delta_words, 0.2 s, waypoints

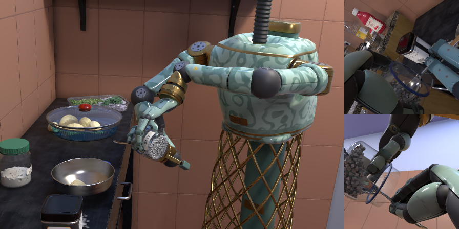R -73 398 956, -53 0 -85, -17 -98 11, 0, tips 13 35 103, 17 46 105, 4 46 105. L -29 384 925, 0 98 -22, 63 17 76, 61, tips 13 -9 104, 18 -84 105, 3 -83 105. Camera 559, 2 31 95, 100 -6 0

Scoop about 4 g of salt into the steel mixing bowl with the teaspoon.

R down 2 tipnear 3 tipright 4t501509497i499491496m500496498 L left 1 up 2 away 1 tipnear 3 tipright 3 close 15t503465491i499516502m501517500
